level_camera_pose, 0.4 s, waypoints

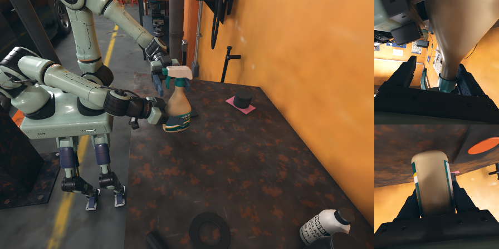R -11 469 540, 81 48 35, -40 0 92, 59. L -21 341 524, 36 18 -91, 93 1 37, 80. Camera 559, 4 69 72, 100 -6 0
R497617385581548535460500592059 L495585381536518409593501537080

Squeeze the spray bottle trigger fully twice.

R497617385581547535460500592050 L495585381537518409593501537045
